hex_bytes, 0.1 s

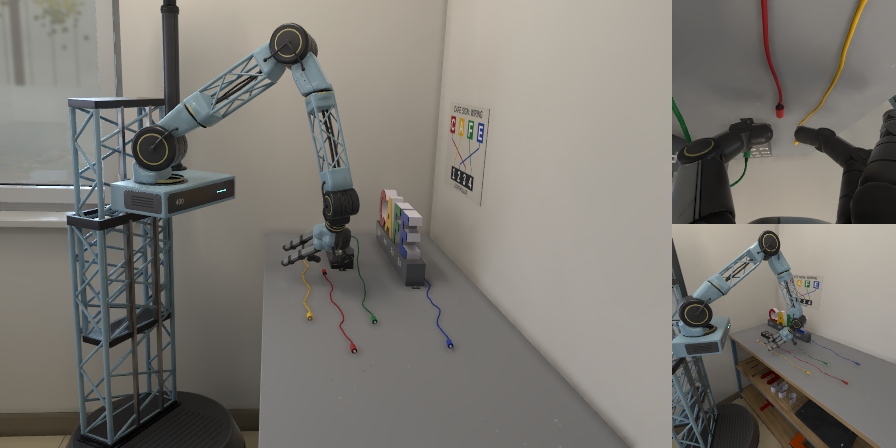R -13 579 1874, -15 80 58, -99 -11 -11, 26, tips 0 -26 158, 30 124 157, 0 23 160, -30 122 159. Base. Camera 630, 1 24 97, 100 -4 0

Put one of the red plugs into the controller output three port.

8207EB8657DB80F7FAD4C800800800800800800800800800800800800800800800
